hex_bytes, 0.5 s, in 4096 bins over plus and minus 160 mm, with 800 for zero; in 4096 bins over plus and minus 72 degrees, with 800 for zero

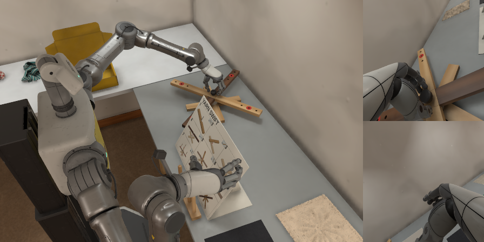R 51 669 545, 26 43 87, 96 0 -29, 104, tips 9 -10 133, 25 112 135, 7 113 135, -11 113 131. L 107 1034 1311, -1 100 0, -92 -1 39, 37, tips 14 -24 134, 26 -78 135, 6 -77 136, -11 -44 66. Base. Camera 1125, -4 69 73, 100 6 0

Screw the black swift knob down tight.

7FD8057FE80080080000080080080080080080080080080080080080081D7F67FE7FC8043A9A3C80080080080280C8018008008007FE80081D800800800
